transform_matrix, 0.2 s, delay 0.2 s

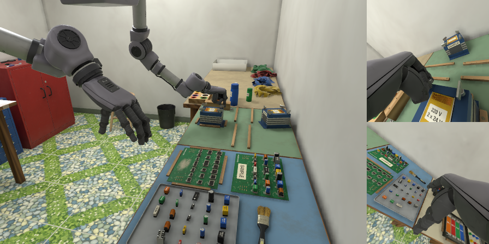R 219 -350 1068, 0 0 -100, 100 0 0, 96, tips 15 -12 123, 26 105 124, 5 106 125, -16 106 122, -40 102 103. L 368 444 873, 29 17 -94, -71 -62 -34, 0, tips 21 -44 80, 21 -49 125, 5 -44 75, -11 -40 66, -27 -37 60. Base. Camera 499 -809 1316, -25 88 -40, 96 27 -2
right matrix: 0.004 1.000 -0.002 0.219 1.000 -0.004 -0.004 -0.350 -0.004 -0.001 -1.000 1.068; gripper: 0.096; thumb: 0.015 -0.012 0.123; index: 0.026 0.105 0.124; middle: 0.005 0.106 0.125; ring: -0.016 0.106 0.122; little: -0.040 0.102 0.103
left matrix: 0.643 -0.707 0.295 0.368 -0.763 -0.622 0.175 0.444 0.060 -0.337 -0.940 0.873; gripper: 0.000; thumb: 0.021 -0.044 0.080; index: 0.021 -0.049 0.125; middle: 0.005 -0.044 0.075; ring: -0.011 -0.040 0.066; little: -0.027 -0.037 0.060
base: 0.000 0.000 0.000

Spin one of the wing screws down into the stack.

right matrix: 0.004 1.000 -0.002 0.219 1.000 -0.004 -0.004 -0.351 -0.004 -0.002 -1.000 1.068
left matrix: 0.642 -0.708 0.295 0.362 -0.764 -0.621 0.174 0.434 0.060 -0.337 -0.940 0.873; index: 0.021 -0.046 0.124; ring: -0.011 -0.039 0.067
